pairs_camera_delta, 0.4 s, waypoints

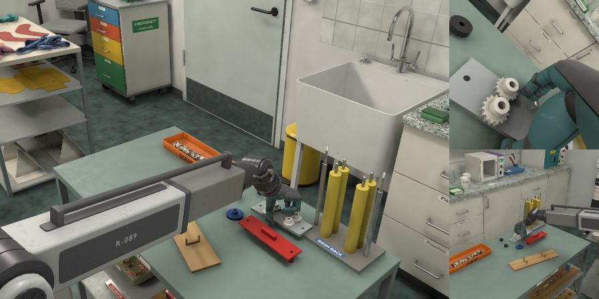R 163 193 1300, 4 90 43, 77 -30 56, 57, tips 15 9 122, 24 80 123, 6 83 123, -9 31 79, -18 32 70. Base. Camera 818, 2 -87 -49

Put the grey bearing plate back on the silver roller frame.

grip=-8 thumb thumb_x=+0 thumb_y=+7 thumb_z=-1 index index_x=-1 index_y=-5 index_z=+0 middle middle_x=+0 middle_y=-5 middle_z=-1 ring ring_x=+0 ring_y=+0 ring_z=-2 little little_x=+1 little_y=+0 little_z=+0 | base forward=+0 left=+0 turn_left=-0.1
